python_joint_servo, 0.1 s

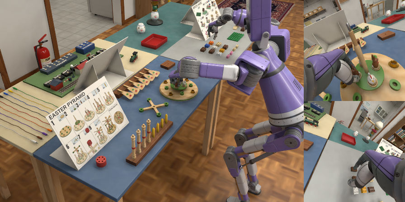R joints 108 79 -64 102 63 -76 48, 543 -440 190, 1 1 -100, 91 -42 0, 22, tips 15 21 124, 15 72 125, 7 44 74, -10 40 66. L joints -42 139 55 118 41 -51 108, 544 89 73, 6 -21 -98, -100 -4 -5, 7, tips 15 -30 124, 16 -60 126, 7 -44 63, -10 -42 57. Torso joints 332. Base. Camera -232 1632 1167, 43 -69 -58, -85 -53 0
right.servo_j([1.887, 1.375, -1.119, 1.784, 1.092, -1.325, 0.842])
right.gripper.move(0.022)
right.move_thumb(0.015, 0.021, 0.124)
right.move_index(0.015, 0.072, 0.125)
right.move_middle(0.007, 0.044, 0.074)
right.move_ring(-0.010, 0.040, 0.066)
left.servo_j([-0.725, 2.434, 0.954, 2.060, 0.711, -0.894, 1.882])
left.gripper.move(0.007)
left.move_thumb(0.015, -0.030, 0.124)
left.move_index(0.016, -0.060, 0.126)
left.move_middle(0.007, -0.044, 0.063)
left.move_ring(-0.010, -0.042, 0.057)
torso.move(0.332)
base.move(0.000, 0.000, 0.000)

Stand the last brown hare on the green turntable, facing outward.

right.move_index(0.016, 0.072, 0.125)
right.move_ring(-0.010, 0.040, 0.065)
left.servo_j([-0.729, 2.435, 0.953, 2.059, 0.704, -0.893, 1.885])
left.gripper.move(0.000)
left.move_thumb(0.016, -0.039, 0.122)
left.move_index(0.017, -0.051, 0.122)
left.move_ring(-0.010, -0.042, 0.056)
